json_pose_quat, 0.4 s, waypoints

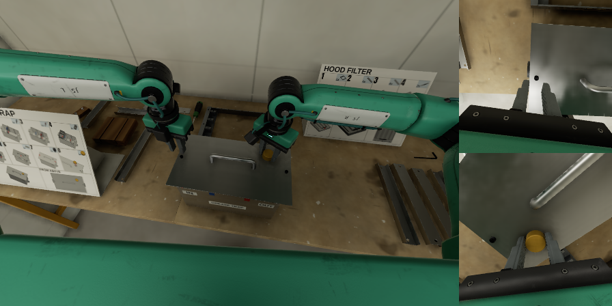R 468 -98 179, 1 0 -100, 60 80 0, 34. L 452 175 211, -1 0 -100, -24 -97 0, 22. Base. Head 3 53. Camera 130 4 634, 59 3 -80, 5 -100 0
{"right": {"position": [0.468, -0.098, 0.179], "rotation": [0.006, 0.318, 0.948, 0.000], "gripper": 0.034}, "left": {"position": [0.452, 0.175, 0.211], "rotation": [0.000, -0.993, 0.122, 0.004], "gripper": 0.022}, "base": [0.000, 0.000, 0.000], "head": [0.052, 0.931]}

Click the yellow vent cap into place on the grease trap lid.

{"right": {"position": [0.468, -0.099, 0.181], "rotation": [0.004, 0.317, 0.948, 0.003], "gripper": 0.050}, "left": {"rotation": [0.000, -0.993, 0.118, 0.003], "gripper": 0.023}, "base": [0.000, 0.000, -0.001]}
